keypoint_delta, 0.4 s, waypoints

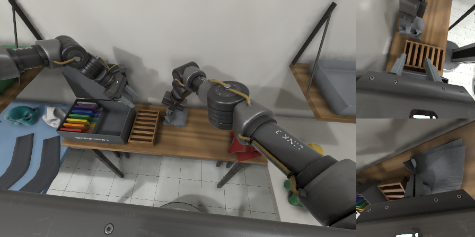R -49 641 504, -33 94 10, 91 35 -22, 2. L -201 518 471, 57 82 -5, -10 0 -100, 50. Base. Head 6 54. Camera 678, 0 81 58, 100 0 0

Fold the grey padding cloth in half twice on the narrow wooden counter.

R498504499504502499496499501 L500500500 B500500500
